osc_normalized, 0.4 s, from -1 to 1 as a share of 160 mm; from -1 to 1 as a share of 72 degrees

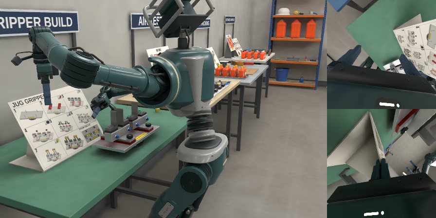R 521 -53 108, -21 91 -37, -86 1 50, 3. L 381 383 316, 0 0 -100, 71 -71 0, 110. Base. Camera -431 1210 578, 39 -88 -27, -91 -41 0

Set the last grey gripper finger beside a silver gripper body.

[-0.054, 0.080, -0.006, 0.001, 0.002, -0.005, 1.00, 0.000, 0.000, 0.000, 0.000, 0.000, 0.000, -1.00, 0.000, 0.000, 0.000]
